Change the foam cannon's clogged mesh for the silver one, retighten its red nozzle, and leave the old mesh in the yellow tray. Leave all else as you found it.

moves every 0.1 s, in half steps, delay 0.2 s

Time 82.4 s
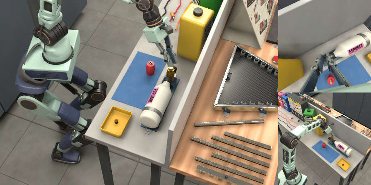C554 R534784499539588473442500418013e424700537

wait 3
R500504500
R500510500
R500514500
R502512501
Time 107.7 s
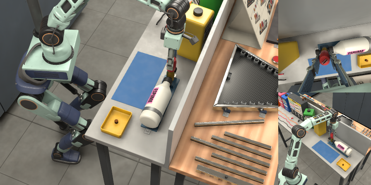C554 R535785498500600501470501405036e460716543

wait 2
R500500500497494501512
R500500500497482501500
R500500500497446501500
R498500499499410502500
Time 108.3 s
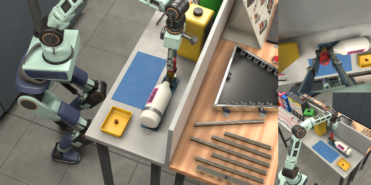C554 R535785498500600501470501404037e459716543

R500500500501394503500
R500500500501392503500
R500500500502392501500
R500500500502392501500
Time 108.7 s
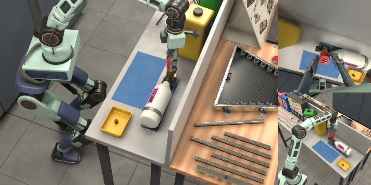C554 R535785498500600500528500404048e458715541

R500500500500394500500
R502500501500392500500
R500498500501394503500
R501500498501394503500
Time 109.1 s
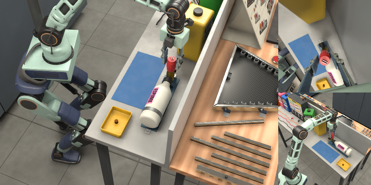C554 R535785498500600500590500456048e456714537

R500500500501394503500
R499500502502392501500
R500500500502390501500
R498500499501392503500
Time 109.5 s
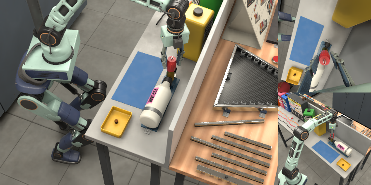C554 R535785498500600500594500535048e455714534

R500500500501392503500
R500500500501392503500
R500500500502394501500
R500500500502392501500
